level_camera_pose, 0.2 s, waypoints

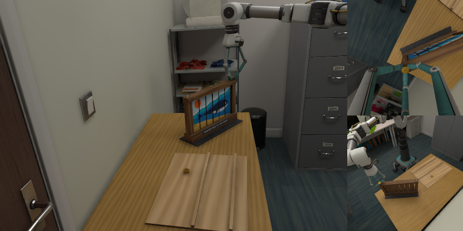R 245 375 1312, 0 100 0, -98 0 19, 15, tips 0 -13 198, 13 6 199, -12 8 199. Base. Camera 595, -3 38 92, 100 8 0
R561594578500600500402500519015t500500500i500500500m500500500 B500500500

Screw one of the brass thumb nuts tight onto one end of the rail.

R561594578500600500403500525001t500511496i481496493m514486493
